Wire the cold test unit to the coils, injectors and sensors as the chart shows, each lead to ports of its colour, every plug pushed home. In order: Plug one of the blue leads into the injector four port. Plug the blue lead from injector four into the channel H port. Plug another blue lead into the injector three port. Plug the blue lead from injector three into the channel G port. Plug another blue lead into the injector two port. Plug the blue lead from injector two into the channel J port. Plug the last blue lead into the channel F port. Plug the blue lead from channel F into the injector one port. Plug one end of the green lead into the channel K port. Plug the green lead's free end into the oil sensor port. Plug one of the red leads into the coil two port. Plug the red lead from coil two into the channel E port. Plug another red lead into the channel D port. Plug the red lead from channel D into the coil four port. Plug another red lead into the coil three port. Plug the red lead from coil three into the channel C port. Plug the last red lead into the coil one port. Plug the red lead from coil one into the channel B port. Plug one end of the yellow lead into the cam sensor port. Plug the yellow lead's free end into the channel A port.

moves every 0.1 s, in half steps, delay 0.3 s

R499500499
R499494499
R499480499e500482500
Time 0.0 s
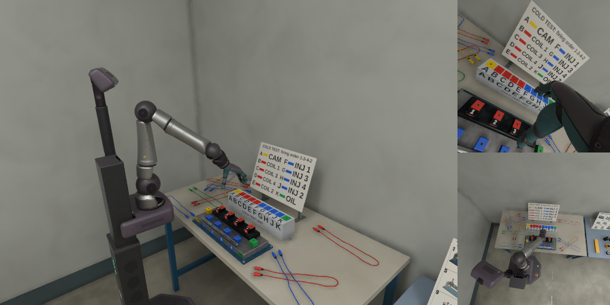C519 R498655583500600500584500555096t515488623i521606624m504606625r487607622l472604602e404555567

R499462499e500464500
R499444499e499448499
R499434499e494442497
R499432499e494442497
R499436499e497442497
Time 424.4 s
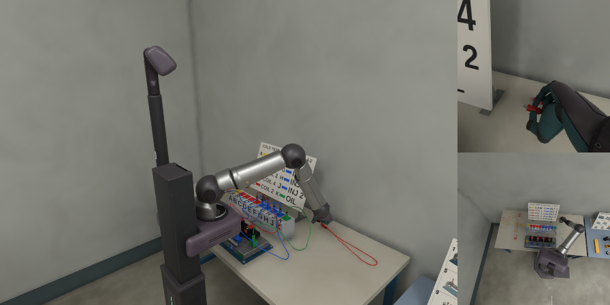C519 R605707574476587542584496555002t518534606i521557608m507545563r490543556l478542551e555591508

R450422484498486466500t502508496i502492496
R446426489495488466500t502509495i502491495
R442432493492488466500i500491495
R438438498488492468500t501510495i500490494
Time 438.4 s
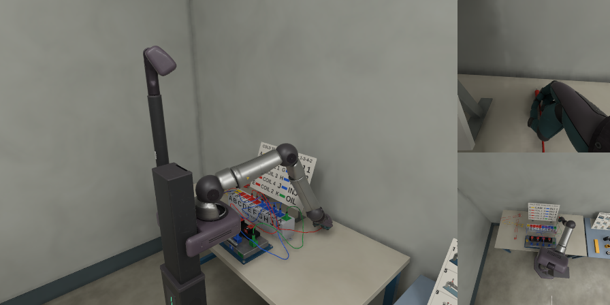C519 R611722581484587548595500531000t517539606i519551608m507544568r490541561l478540555e555601532

R501510496
R509504484
R518502468
R527500452
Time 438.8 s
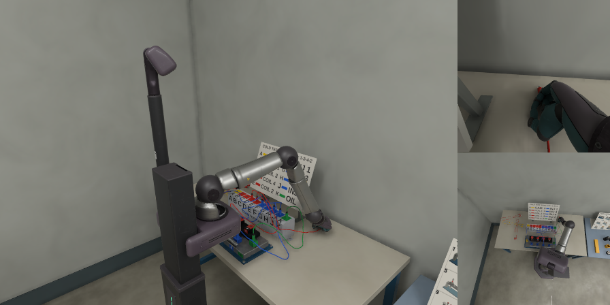C519 R611725582484587548595500532000t517539606i519551608m507544568r490541561l478540555e555604533

R535500440
R540500431
R543498428
R541500427
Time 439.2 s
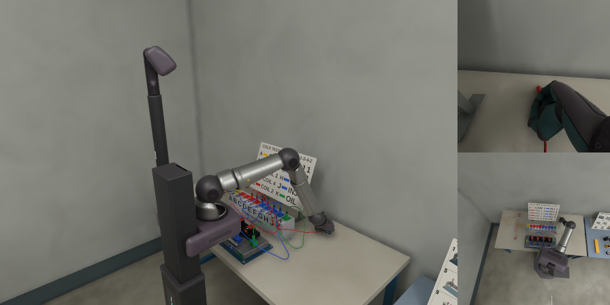C519 R614726576484587548595500531000t517539606i519551608m507544568r490541561l478540555e557605529

R537498431t501506498i501494497
R528498447t502513493i503488492r500500499
R519494463t503519488i504483487m500500498r500501498l500501498
R508482485m500500497r500500497l501501498
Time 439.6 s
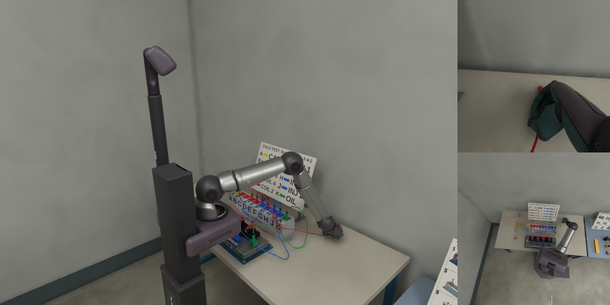C519 R621726565484587548595500532000t517539606i519550608m507544568r490541561l478540555e559607523

R500466500t503519487i504483487r500501497l501501498
R495442506m500500497l500501498
R493426507m500501498r499501498
R493428505r499501498l500501499
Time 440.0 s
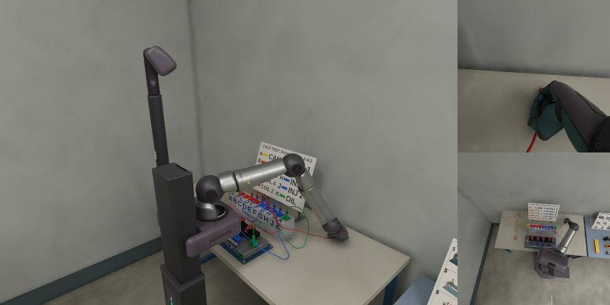C519 R624724561484587548595500531000t518540606i519550607m507544565r490542558l479541553e559607521

R495442503l500500499
R496462502t502515490i503488490m500500498r500501498l500500498
Rt501511493i502492493m500501497r500501498l500501498
Rt501507495i501495496r500501498l500501498
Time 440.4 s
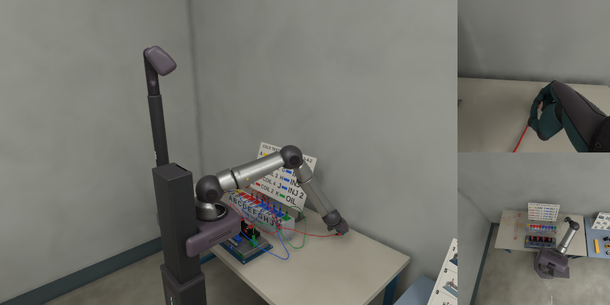C519 R623714561485587548595500531000t518540606i519549607m507545563r490543556l478542551e557599522

Rt500502498i500499499m500501497r500501498l500501498
Rt500500499i500501500m500499501r500500501l500499501
Rm500498504r500499503l501498503
Rm499498506r500498505l501498504
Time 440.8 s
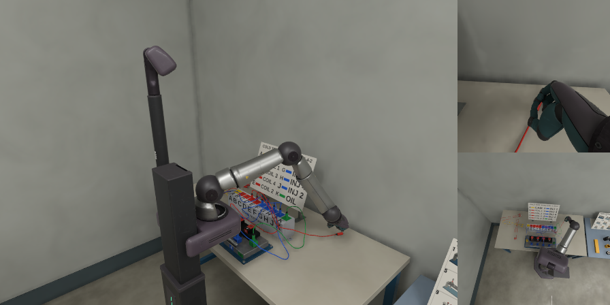C519 R623711562484587548595500531000t517540606i519550607m507546560r490544554l478543549e555595522

Rm499499505l501499504
Rm500500502l501500501
R499498499501502499500t500498500i500503500m500500502r500500502l501500502
R497498497504504498500t500491501i499511501m500500502r500500503l501499504
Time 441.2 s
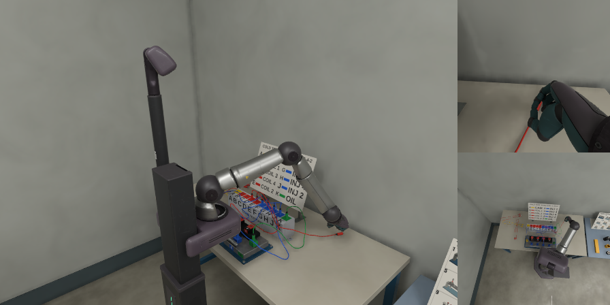C519 R623711562484587548595500531000t517539605i519552607m506544565r490542558l478541552e555595522

R496500496505510497500t500488501i498515500m500500507r500499504l500499503
R496500496510514495500t500489502i498512500r500500504
R494500495511518494500t500495500m500500505r500500502l500500502
R494500495512522492500r500500502
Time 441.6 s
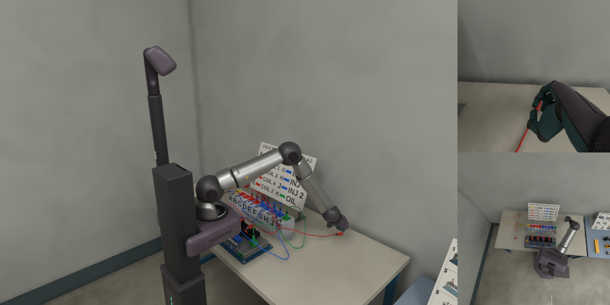C519 R623711562486586549596499530006t517532606i518562608m506544569r490541562l479540556e556595521

R493500493514524491500
R493500493512526489500i500499500l500500501
R494502492511526491500t500501500r500499501
R494502492508526491500
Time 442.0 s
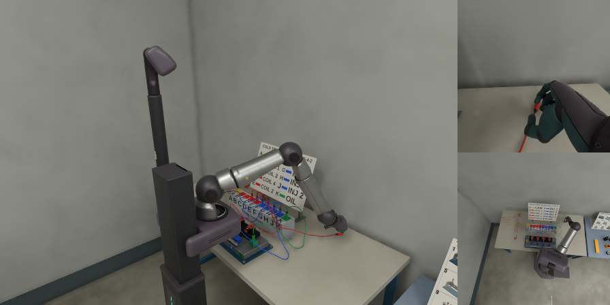C519 R623711561494583555598494520014t517527606i517568608m506544574r490541565l478540558e556595519

R494502492507526493500l501499501
R495502493505526491500
R495502493504528493500
R495502493503528494500
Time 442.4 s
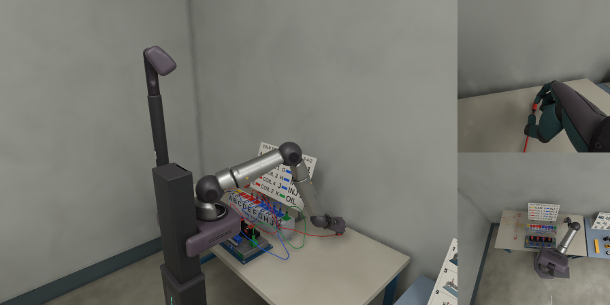C519 R622711560507580560599488504013t517527606i517567608m506544574r490540566l478539559e555595521

R497500495504528496500
R497500495503526497500
R497502495503526497500
R497502495501526499500
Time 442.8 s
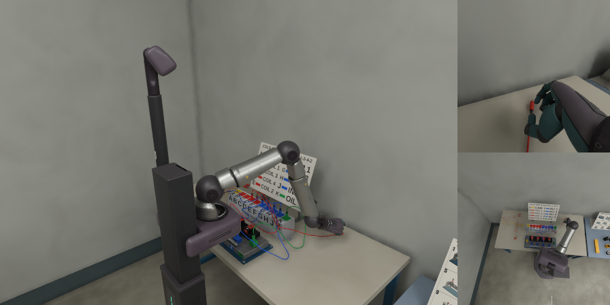C519 R622711559519578560598485489013t517528606i517567608m506544574r490540566l479539560e554595526

R497502495503526500500
R497500495503526500500
R497500495504526501500
R497500495504526501500
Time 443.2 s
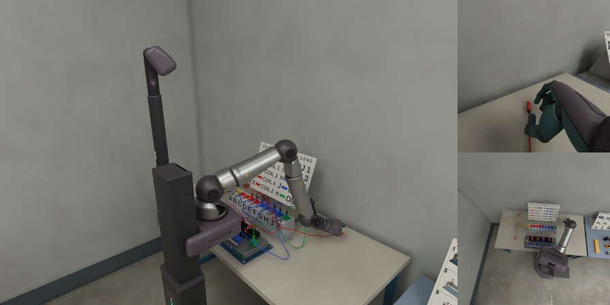C519 R623712558527577558596484476013t517528606i517567608m506544574r490540566l479539560e553596530

R496498496503528503500
R496498496502528504500
R497498497503530505500
R498498496502530507500
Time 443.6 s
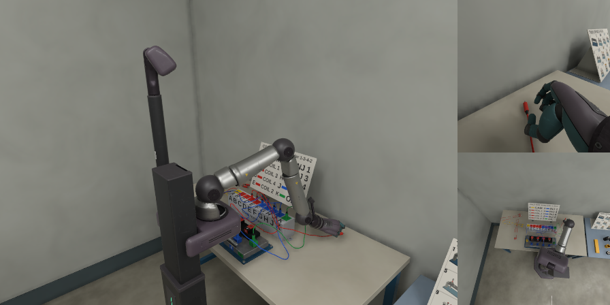C519 R623712557536576554591486460013t517528606i517567608m506544574r490540566l479539560e551596536

R498498496502532507500
R498496496500532508500
R497496497499534510500
R497496497498536511500
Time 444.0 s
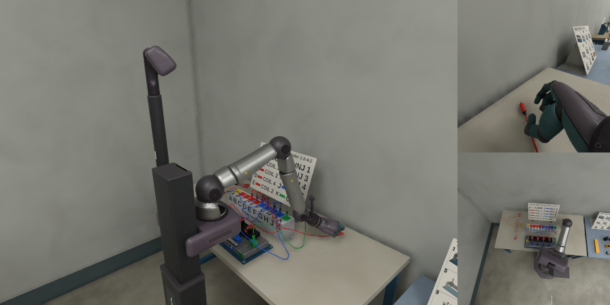C519 R623712557542577549583489446013t517528606i517567608m506544574r490540566l479539560e548595542

R496498499499536513500
R499498499498538514500e453504571
R500500500501536514500
R504502504501532514500e464520559
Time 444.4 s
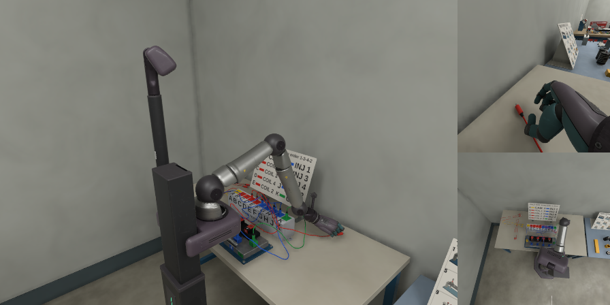C519 R623712556546579540572493431013t517528606i517567608m506544574r490540566l479539560e543594551

R507508507501526511500
R510512509500520508500
R509514508
R509514505500508503500
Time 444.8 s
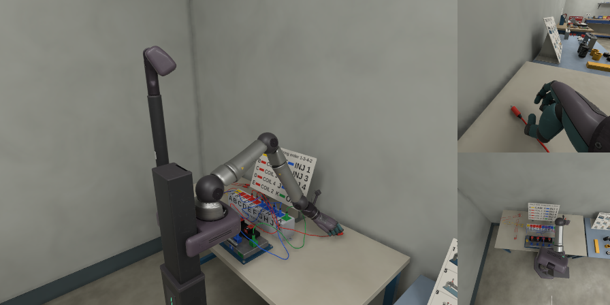C519 R624712556546583532559498419013t517528606i517567608m506544574r490540566l479539560e537596560

hold
R503504500
hold
hold
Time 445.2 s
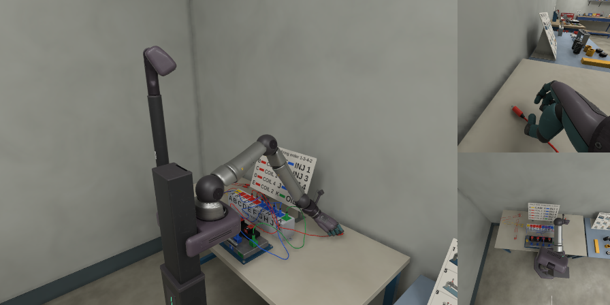C519 R625715557546584529554500416013t517528606i517567608m506544574r490540566l479539560e538598560

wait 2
R504504501
R510510506
R523520513500502500500
R532528518
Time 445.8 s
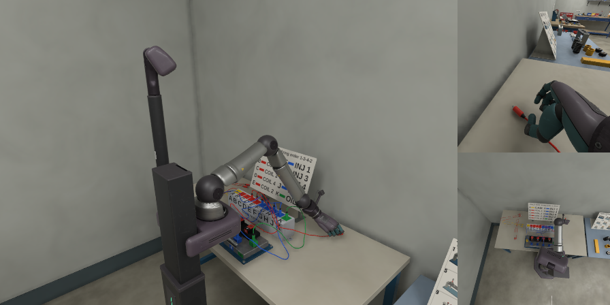C519 R626715557546584529554500416013t517528606i517567608m506544574r490540566l479539560e539598560

R537534522
R532538521501502501500
R526536515
R518532510
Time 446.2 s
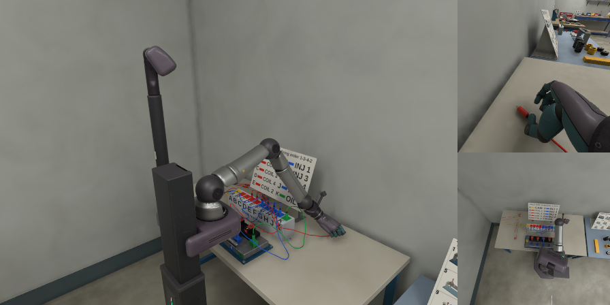C519 R630719560546584528553500415013t517528606i517567608m506544574r490540566l479539560e542604558

R510524504
R506516503
hold
R500504500
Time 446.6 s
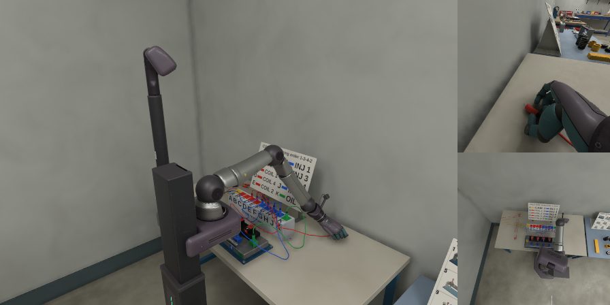C519 R634725562546584528552500415013t517528606i517567608m506544574r490540566l479539560e545610556

hold
Rt500504500i500495500
hold
hold
Rt500502500i501495500
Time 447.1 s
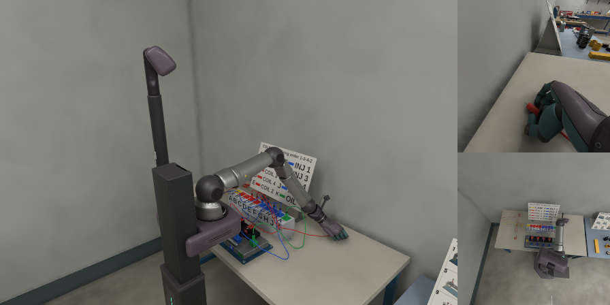C519 R634726563546584528552500415012t517528606i517567607m506544574r490540566l479539560e545612556

hold
Rt500502500i501495500
Rt500502499i500498499
Rt501509496i502492495m500500498r500500498l500501498
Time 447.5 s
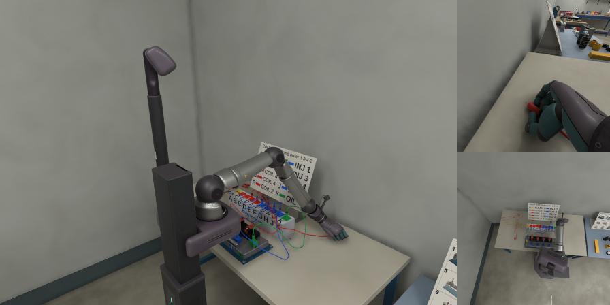C519 R634726563546584528552500415005t518532606i518561608m506544574r490540566l479539560e545612556

Rt502516492i503486491m500500497r500500497l500500497
Rt502518490i503482489m500500497l501500497
R499500499m500500497r500500497l501500497
R499496499t502517492m500500497r500500497
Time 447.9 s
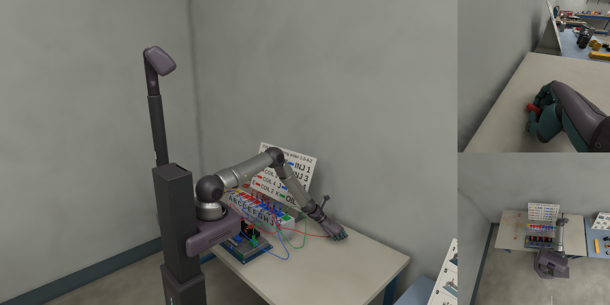C519 R634726563546584528552500415003t518534605i519559607m506544573r490540565l479539558e545612556

R499490499m500500497r500500497l500500498
R499478499t502515492i503484490m500500497r500500497l500500498
R499466499t502511495i502488493m500500497l500501498e492474503
R499454499t501506498i501491496m500500497r500501497l500501498
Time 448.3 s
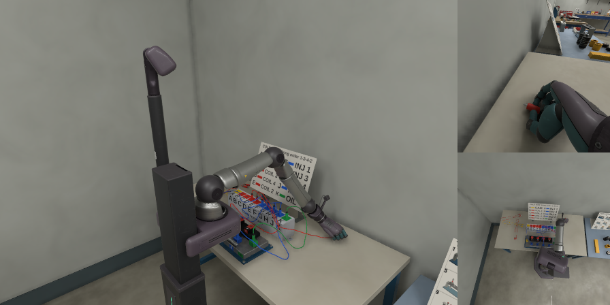C519 R634726563546584528552500415001t518535604i519558608m506544569r490540562l479539555e545612556

R499450499m500500497l500501498
R499454499t501507497m500501498
R500466497m500501498r499501499l500501499
R500478497
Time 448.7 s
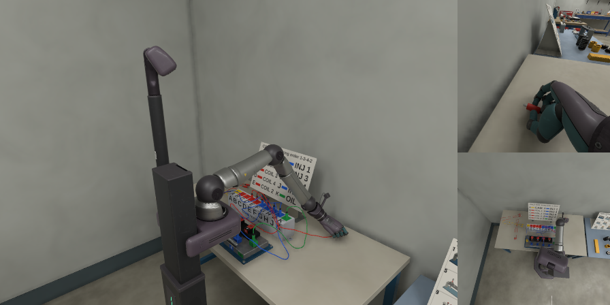C519 R634720563546584529552500415001t517535605i519558608m506544565r490540558l479540552e544606556

hold
Rr500502499
hold
hold
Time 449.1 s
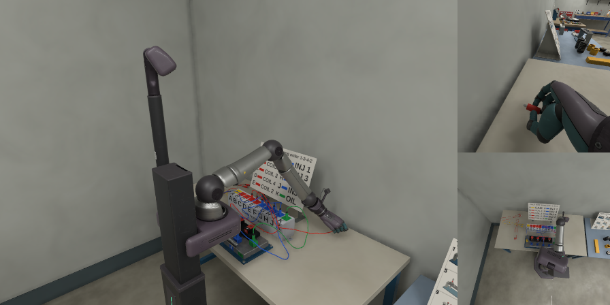C519 R634715563546584529552500415002t517535605i518558608m506545562r490541557l478541551e543602555

R499490499
R497482497499500499500
R494470495499498499500
R490462491496494499500
R482456484490490499500
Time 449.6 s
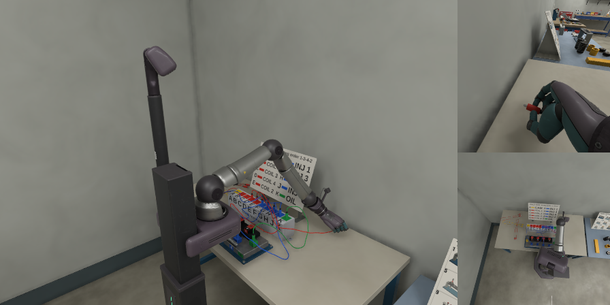C519 R634714563546584529552500415002t517535605i518558608m506545562r490543556l478541551e543601555

R473456476487486499500
R467460471483484498500
R463466467482482500500
R463468467479480500500
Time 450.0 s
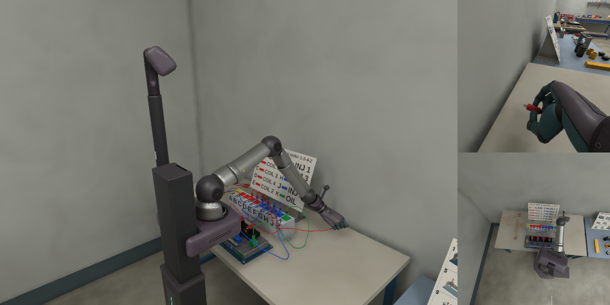C519 R632709561546585527555497417002t517535605i518558608m506545562r490543556l478541551e540595556

R461470465479480500500e464470522
R460472467479480500500
R460472467479480500500
R458472466479480503500
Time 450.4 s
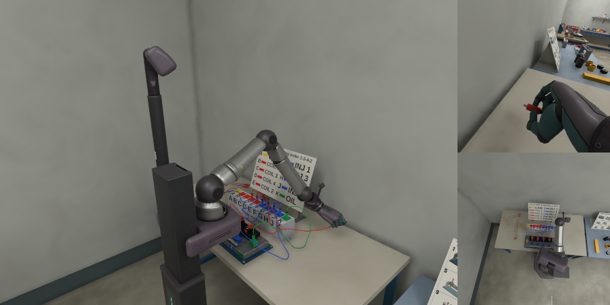C519 R627703556544587523563488423002t517535605i518558608m506545562r490543556l478541551e535589559

R459470468479480503500
R459470468479480503500
R457470470479480503500
R456472471479480503500
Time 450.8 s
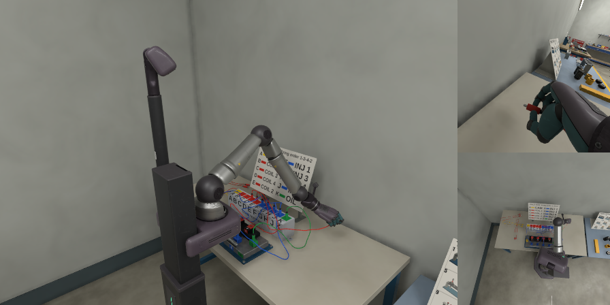C519 R620699551541590517572480433002t517535605i518558608m506545562r490543556l478541551e530584560

R456472471479480503500
R456470471479482503500
R456470471479482503500
R455470473480482504500
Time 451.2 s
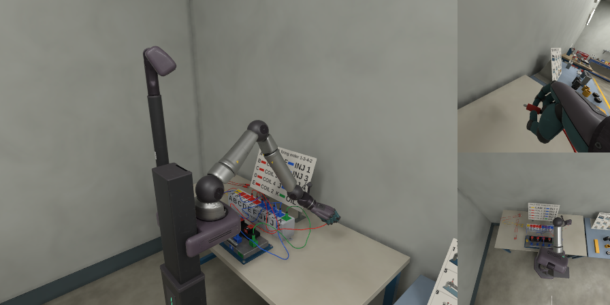C519 R614695546538592511579474444002t517535605i518558608m506545562r490543556l478541551e527578559

R455470476480480504500
R453468477480480504500
R452468476482480502500
R452468476482480502500
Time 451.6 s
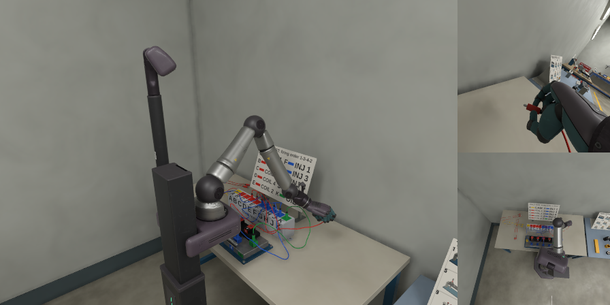C519 R606690542536593504584470456002t517535605i518558608m506545562r490543556l478541551e523572557

R452468473482480502500
R453468474482480502500
R453466474482478502500
R453466474482478502500
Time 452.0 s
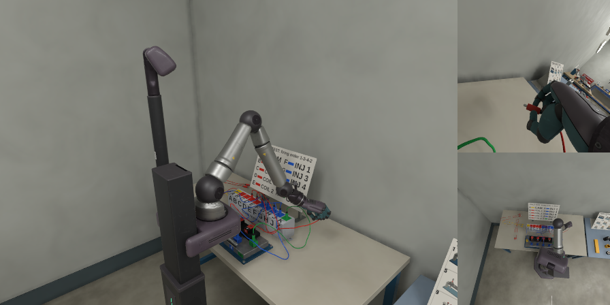C519 R599685538534594498589467469002t517535605i518558608m506545562r490543556l478541551e518566555

R453466474480478504500
R455466473479478503500
R455466473480478501500
R459470474482480502500
